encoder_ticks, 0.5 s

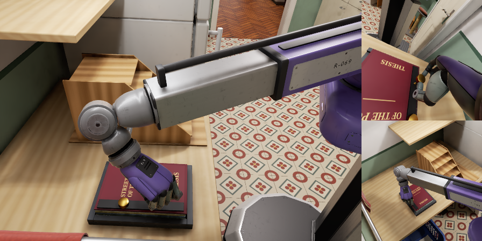R joints -43 82 233 25 -109 -136, 454 467 75, 0 0 -100, -100 -3 0, 4, tips 18 30 104, 18 65 105, 7 34 77, -8 30 69, -17 31 62. Torso joints 699. Base. Camera 288 774 576, 29 -73 -62, -92 -40 4
1557,2978,233,2336,806,502,4,18,30,104,18,65,105,7,34,77,-8,30,69,-17,31,62,699,0,0,2048

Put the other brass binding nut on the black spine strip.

1555,2957,240,2334,825,494,2,18,31,103,18,62,104,7,34,77,-8,30,68,-16,31,62,699,0,0,2048
